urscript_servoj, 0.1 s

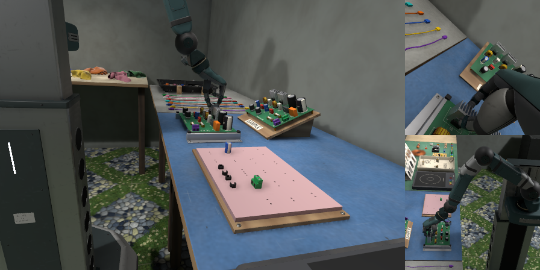R joints 90 51 109 -18 1, 76 -563 870, 2 -2 -100, -2 -100 2, 7, tips 15 31 124, 16 62 126, 7 45 63. Torso joints 725. Base. Camera -754 -304 1044, 91 -25 -33, -24 -97 8
servoj([1.5700, 0.8832, 1.9022, -0.3127, 0.0257])
rq_move(236)
set_thumb([0.015, 0.031, 0.124])
set_index([0.016, 0.062, 0.126])
set_middle([0.007, 0.045, 0.063])
set_torso([0.725])
set_base([0.000, 0.000, 0.0000])

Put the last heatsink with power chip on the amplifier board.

servoj([1.5701, 0.8882, 1.9001, -0.3159, 0.0257])
rq_move(255)
set_thumb([0.016, 0.042, 0.121])
set_index([0.017, 0.052, 0.122])
set_middle([0.007, 0.044, 0.063])
set_base([0.000, 0.000, -0.0001])
